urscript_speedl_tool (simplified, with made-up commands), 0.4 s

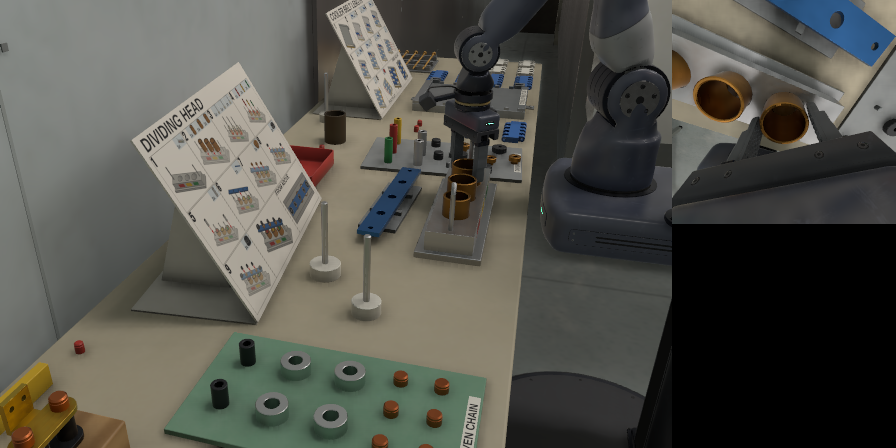R 244 479 1160, 1 100 1, -39 0 92, 62. Base. Camera 551, 0 46 89, 100 1 0

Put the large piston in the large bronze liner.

speedl(in_tool([0.001, -0.001, -0.005, 0.00, 0.00, 0.00]), a=5)
rq_move(87)
set_base([0.000, 0.000, 0.000])
